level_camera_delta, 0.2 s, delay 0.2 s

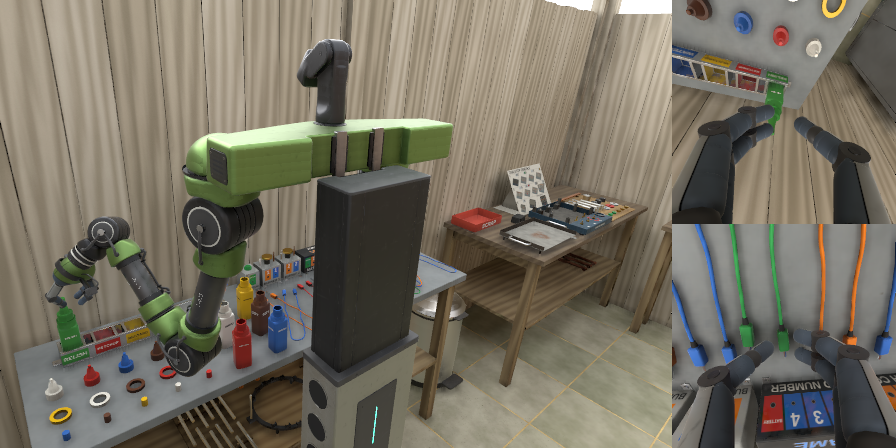R 181 863 1726, -10 99 2, -74 -6 -67, 21, tips 0 -20 145, 12 19 147, -12 19 147. L -645 630 943, -36 90 25, -62 -3 -78, 22, tips 0 20 145, 12 -19 147, -12 -19 147. Base. Camera 902, 2 38 93, 100 -5 0

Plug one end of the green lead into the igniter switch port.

R500524500500500500501t500500501i500499500m500499500 L500500500500500500501t500500500i500500500m500500500 B500500500
